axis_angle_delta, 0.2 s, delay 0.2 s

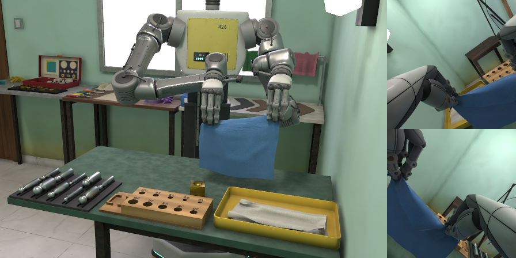R 631 -22 999, 35 -7 -93, 92 -17 36, 0, tips 17 40 135, 24 53 135, 6 55 136, -11 52 131. L 682 151 1028, 35 -9 -93, -90 23 -36, 0, tips 17 -41 135, 25 -54 136, 7 -53 136, -11 -51 132. Base. Camera 1780 -116 1303, -96 3 -28, 2 100 2

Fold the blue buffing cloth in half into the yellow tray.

right position: 0.3 0.4 0.1; gripper: 0.0; thumb: 0.2 2.0 -0.7; index: -0.2 -0.8 -0.4; middle: 0.1 -0.7 -0.3; ring: 0.0 0.0 0.0
left position: 0.3 0.5 0.1; gripper: 0.1; thumb: 0.2 -1.9 -0.6; index: -0.2 1.0 -0.4; middle: -0.1 0.7 -0.3; ring: 0.0 -0.1 0.0
base: 0.0 0.0 0.0
